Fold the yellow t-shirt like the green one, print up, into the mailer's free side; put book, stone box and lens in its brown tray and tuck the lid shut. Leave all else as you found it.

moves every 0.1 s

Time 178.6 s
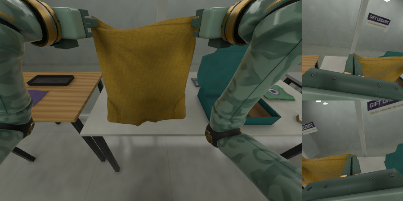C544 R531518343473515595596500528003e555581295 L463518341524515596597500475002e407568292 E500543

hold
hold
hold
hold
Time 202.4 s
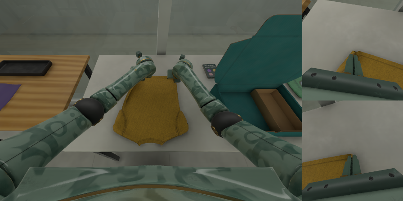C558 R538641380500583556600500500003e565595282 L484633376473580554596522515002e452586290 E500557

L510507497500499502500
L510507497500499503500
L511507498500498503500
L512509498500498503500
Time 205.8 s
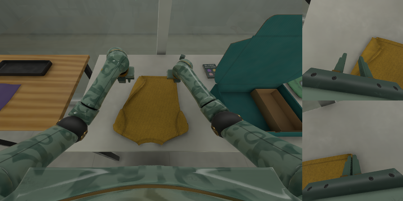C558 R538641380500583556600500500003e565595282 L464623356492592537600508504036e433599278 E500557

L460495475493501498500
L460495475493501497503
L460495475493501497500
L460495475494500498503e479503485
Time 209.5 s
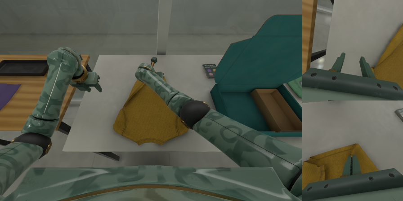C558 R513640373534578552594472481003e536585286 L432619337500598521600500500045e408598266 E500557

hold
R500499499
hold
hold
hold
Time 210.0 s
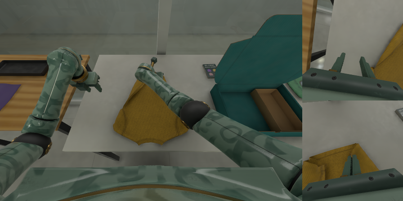C558 R513639373534578552594472481003e536585286 L432619337500598521600500500045e407598266 E500557

R500500500500500500510
R500500500500500500513
R500500500
R500501499501500500508
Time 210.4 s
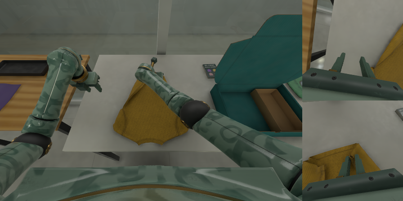C558 R513640373534578552594472481024e536584286 L432619337500598521600500500045e407598266 E500557

hold
hold
R498497500
R495493500
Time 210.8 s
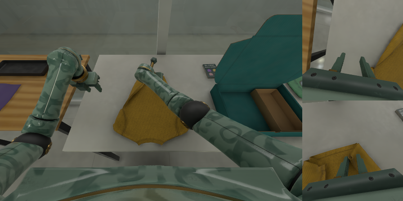C558 R512639373534578553594472481024e536585286 L432619337500598521600500500045e407598266 E500557

R493491500
R493490499499500500500
R497486499498498503500
R500482499496495508500
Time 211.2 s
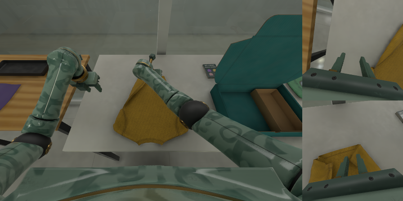C558 R510634373530580552595475484024e535584286 L432619337500598521600500500045e408598266 E500557

R502480499496494509500
R504481497496495509504
R515487485494496507500
R528492471493498504503e520527481
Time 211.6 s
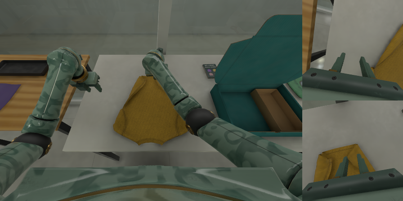C558 R515627368516587547599486492031e542591283 L432619337500598521600500500045e408598266 E500557

R534495465492499503500
R535496465492499503504
R534496465492499503500
R533496464492500503503
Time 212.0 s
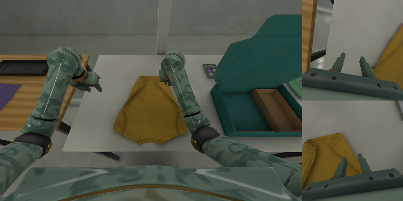C558 R529624353510592537600491496038e548602272 L432619337500598521600500500045e407598266 E500557

R533496464492500503500
R531496467492499503500e496509481
R519498480e510505493
R506500493e525502505
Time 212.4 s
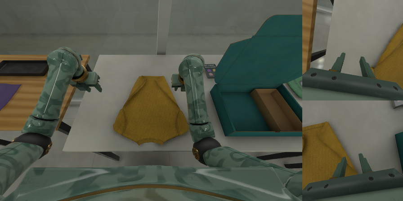C558 R540623342506595530600495498038e549607264 L432619337500598521600500500045e408598266 E500557

R501500499e533499511
Re536496513
Re538492514
Re540488515
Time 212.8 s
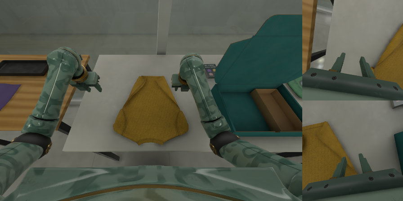C558 R540623342507595530600494497038e565606269 L432619337500598521600500500045e407599266 E500557

R499500500499500501500e541484517
Re540480518
Re539476519
Re536472519
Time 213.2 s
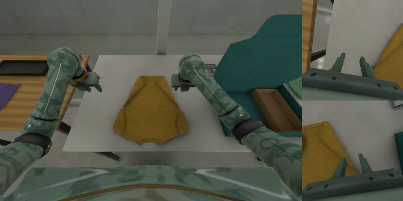C558 R540623342507595529600494497038e582597276 L432619337500598521600500500045e408598266 E500557

R508499492498500501504e538473512
R522497477495499503500e541481496
R531496467493499504503
R534494464492499504500
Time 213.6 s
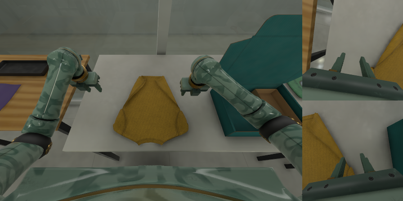C558 R550622332503597523600497499045e599589275 L432619337500598521600500500045e407599266 E500557

R526496473493499503500
R512498488
hold
hold
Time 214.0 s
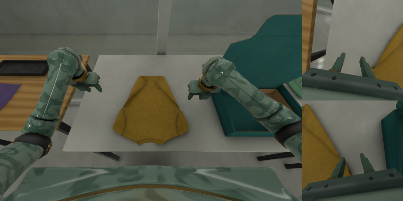C558 R555621327501598518600499500045e607586271 L432619337500598521600500500045e408599266 E500557

hold
hold
R496504491499499501500 L510505488499500500500e490498495
R492509483498499502500 L520510477498501499500e481495490
R491510480498498502500 L523512472497502498500e483496489
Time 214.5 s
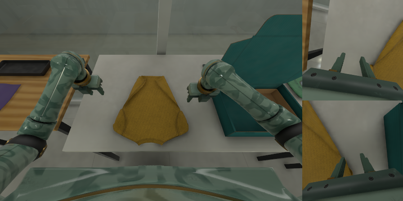C558 R553623323499599517600501501045e607587269 L436621332500598519600500499045e404597264 E500557

R491509481498498501500 L524512471497502498500
R491510481498498501500 L524513472497502499500
R490510481498498502500 L524512472497503499500
R491510481498498502500 L524512472497503498500
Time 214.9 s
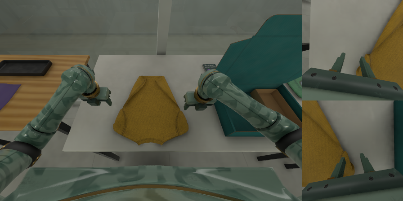C558 R549627315497599514600503504045e608590265 L447626320503599515600498496045e402599259 E500557

R491510480498498502500 L523512472496502498500e507509489
R491510480497498502500 L523512473496502498500
R492509483498498501500 L522511474
R495505489 L513507484499501499500
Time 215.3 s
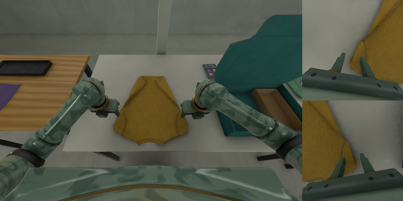C558 R545632307494599510600505507045e607593262 L457632308505599511600495493045e405603254 E500557

R498501496 L504502495
Re498503498 L501500500499500500500
hold
hold
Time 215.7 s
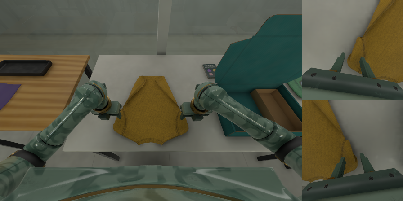C558 R545632305494599510600505507045e607594261 L458632307506599510600495493045e405603254 E500557

hold
hold
hold
R500499501
hold
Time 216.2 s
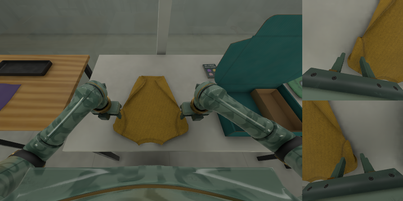C558 R545632306494599510600505507045e607593261 L458632307506599510600495493045e405603254 E500557

R500500500
hold
hold
R499507499 L500507499
R498514499 L501514499
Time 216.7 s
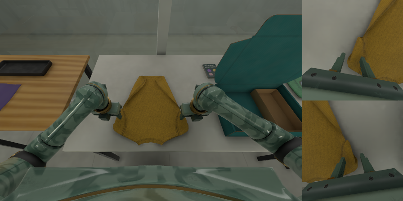C558 R544635306494599510600505507045e607594260 L458635307506599510600495493045e406604253 E500557

R498516499 L502516499500501500500
R499514499499499500500 L502515500e508508489
R499508499 L501509500
R499503499500500500500 L500502500
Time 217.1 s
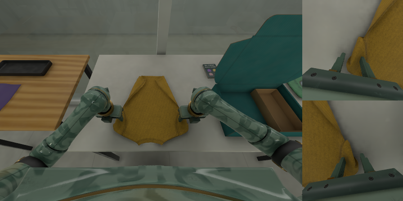C558 R544639306494599509600505508045e605596258 L459639307506599510600495492045e409606249 E500557

hold
hold
L500500499
R500501500 L500502499
R500503500 L500503500
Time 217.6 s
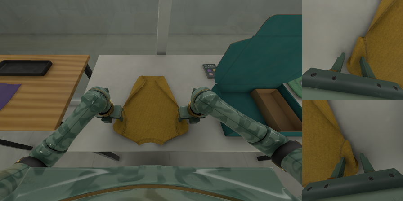C558 R544640306494599509600505508045e605597258 L459640306506599510600495492045e409607249 E500557

R500504500 L500504500
R501504500501500500500 L500504500
R501504500 L500504500501500500500
R500504500 L500503500
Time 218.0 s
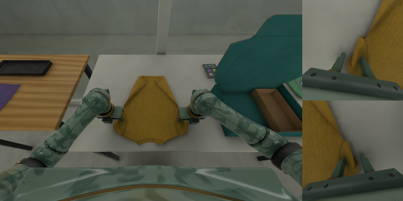C558 R544642306494599510600505508045e605597257 L459642307506599510600495492045e409607248 E500557

R500504500 L500503500
R500504500 L501505499
R500499500 L500499500
R500499500
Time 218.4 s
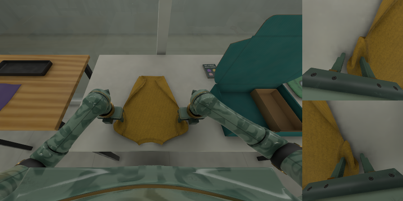C558 R544642306493599510600506508045e605597257 L459642307506599511600495492045e409607248 E500557

hold
L500500499
hold
hold
hold
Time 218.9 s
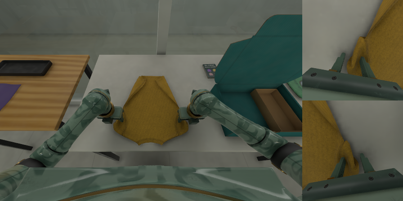C558 R544642306494599510600506507045e605597257 L459642307506599511600495492045e409607248 E500557

R500501499 L500501499
hold
R500501500 L500501500
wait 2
R500502500500500500493 L501501500500500500492
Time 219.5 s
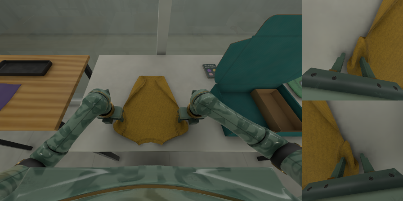C558 R544642306494599510600506507045e605597257 L459642307506599511600495492045e409607248 E500557

R499501500
R499501499500500499494 L501502500500500500493
L502502500
R498501500500500500493 L502501500500500501493
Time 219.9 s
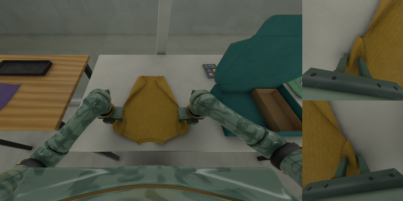C558 R543642306494599511600506507025e604598257 L460642307507599511599494492024e409607248 E500557

R498502500 L502501500
R498502500500500500494 L501501500499499500494
R498501500 L502501500
R498501500499500499493 L502502500500500501493
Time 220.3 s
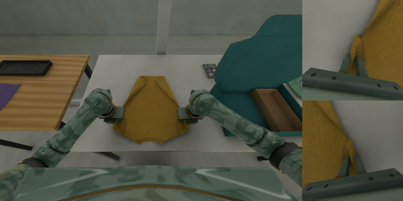C558 R542642306493599511600506508013e604598257 L460642307507599510600494493012e410607249 E500557

R498502499 L502501500
R498502500500500500496 L501501500500500500496
R497501500 L502502500
L502502500
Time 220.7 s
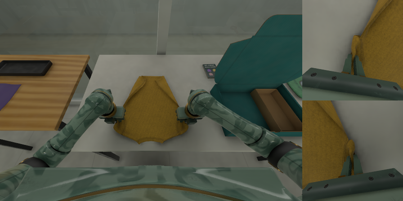C558 R541642306494599510600505508008e603598258 L461642307506599511600495492008e411608249 E500557

R498501500 L503501500
R497501500
hold
hold
L501501500
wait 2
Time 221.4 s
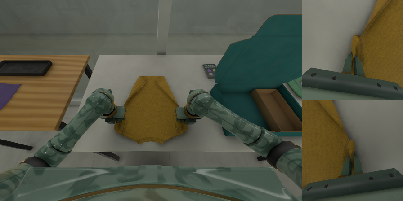C558 R541642306494599510600505508008e602598258 L462642307506599511600495493008e411608249 E500557

L503496500500498501500
L505491499500496503500
L507489499499495504495
L507489500499496503500e502495516
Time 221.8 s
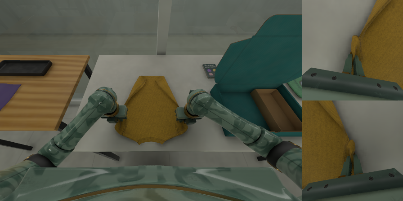C558 R541642306494599510600505508008e602598258 L463640306503599511600498496007e413608252 E500557

L507490500500497503500e498493518
L508491500500499503500e499492518
L510491499500500503500e500492519
L510490499500499503500e500490520
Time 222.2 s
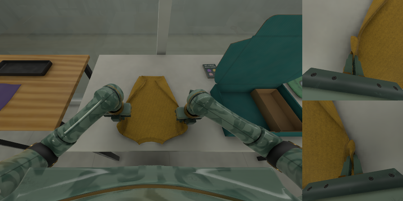C558 R541642306494599510600505508008e602598258 L467635306498599510600503500004e413604260 E500557

L510490499500499503500e500489522
L510491499499500503500e500487522
L511495500499500502500e501487522
L513497500500499502500e502486522
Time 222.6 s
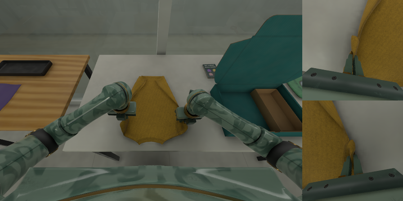C558 R541642306494599510600505508008e602598258 L472631306492599510600508500004e413599270 E500557

L514498499500499503500e505486523
L514498499500500503500e507485522
L514498499500500502500e507485521
L514498499500500502500e509485521
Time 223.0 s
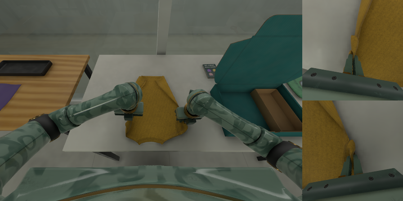C558 R541642306494599510600505508008e602598258 L478631306487599511599513501004e416592280 E500557

L513501499499499503500e511487518
L512504500499499503500e511489515
L512505500500500502500e512490513
L512506499500500502500e512490512
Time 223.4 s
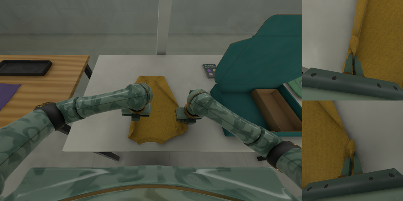C558 R541642306494599510600505508008e602598258 L483632305483598510599517501004e421587287 E500557

L512505499500500503500
L511505500500500503500
L510507500
L509509499
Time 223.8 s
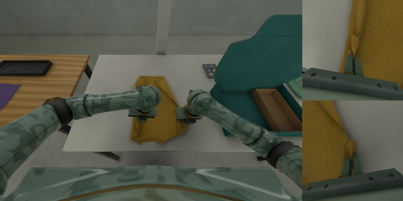C558 R541642306494599510600505508008e602598258 L488634305479597510598521501004e427586290 E500557

L508509499
L508508500
L505504500
hold
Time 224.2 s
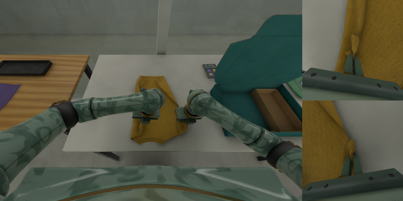C558 R541642306494599510600505508008e602598258 L491638305479597510598521501004e430588288 E500557

hold
L500500500
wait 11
L501500500500499500510
L501501500500499500513
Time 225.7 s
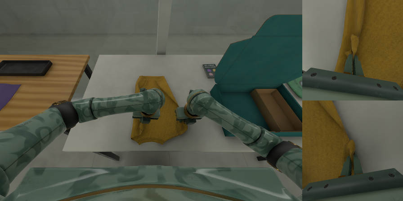C558 R541642306494599510600505508008e602598258 L492638305480597510598520502007e431588288 E500557

L501502500
L501502500500500500509
L502501500
L502501500
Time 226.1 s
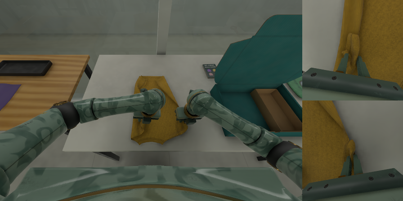C558 R541642306494599510600505508008e602598258 L492639305479597510598520502026e431589288 E500557

L504500499
L506498499
L507497500
L508497500
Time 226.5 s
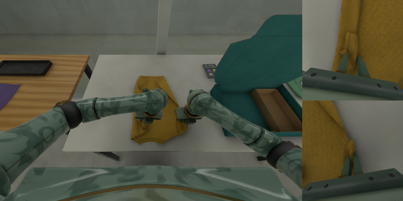C558 R541642306494599510600505508008e602598258 L495639305479597510598520502026e434588289 E500557

L508497500
L507496500
L504487500500501497500e498498501
L501478500500501493500
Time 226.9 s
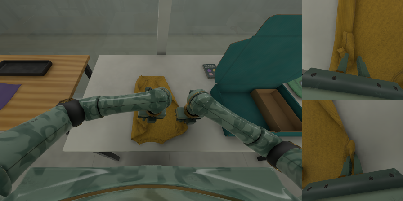C558 R541642306494599510600506508008e602598258 L497636305481598510598519501026e435587290 E500557

L500474500501500491500
L497474501501500491503
L481483505500501494500
L464492510501501497503e463500491
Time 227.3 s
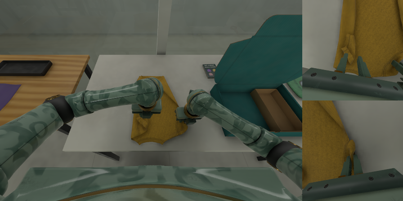C558 R541642306494599510600506508008e602598258 L494626306493599511600507501029e426584291 E500557

L456496512e460502486
L456497512501500499503e461500484
L457497512502500499500e462498482
L456496512502500499503e464497481
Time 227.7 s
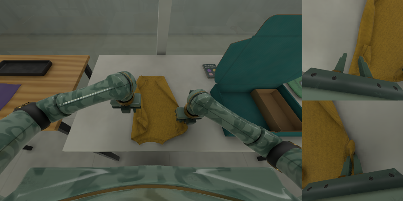C558 R541642306494599510600506508008e602598258 L475624312496599513600504500035e408584283 E500557

L456496512502500499500e466496480
L457496512502500499503e468494479
L457496513e470492479
L456496512501500499504e472491478
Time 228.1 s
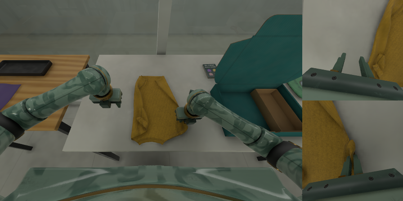C558 R541642306494599510600506508008e602598258 L456622317498599516600502500041e394582274 E500557

L456496512502500499500e473491477
L460496511502500499500
L475498507
hold
